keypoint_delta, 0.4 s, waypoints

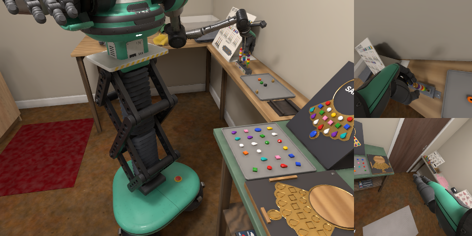R -226 71 418, 0 100 0, 70 0 -72, 30, tips 55 104 74, 27 143 97, 5 153 102, -18 145 97, -40 123 85. L 379 416 1269, 0 100 -1, -61 0 -80, 22, tips 15 -28 124, 21 -65 125, 4 -65 125, -13 -65 122, -28 -67 109. Base. Camera 1334, -2 55 84, 100 4 0

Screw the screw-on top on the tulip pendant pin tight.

R500500500503500497497500503i500500500m500500499r500500500l500500500 L502501499512500505480500494t500494500i500506500m500508500r500509500l500508500 B500500500
